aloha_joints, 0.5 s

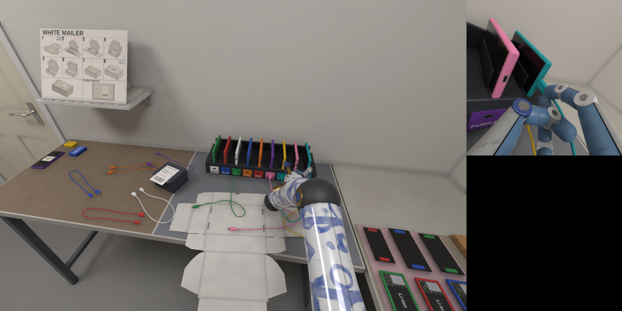R joints -5 64 10 83 46 -72 60, 782 -39 111, 82 -57 0, -57 -82 0, 15, tips 0 27 99, 6 5 145, -9 7 145. Torso joints 531. Base. Camera 25 166 721, 79 13 -59, 17 -99 0
[-0.080, 1.116, 0.176, 1.448, 0.799, -1.259, 1.049, 0.11, 0.000, 0.027, 0.099, 0.006, 0.005, 0.145, -0.009, 0.007, 0.145, 0.531, 0.000, 0.000, 0.000]

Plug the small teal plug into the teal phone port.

[-0.080, 1.138, 0.175, 1.397, 0.798, -1.234, 1.029, 0.02, 0.000, 0.027, 0.099, 0.000, 0.001, 0.141, -0.002, 0.003, 0.142, 0.531, 0.000, 0.000, 0.000]
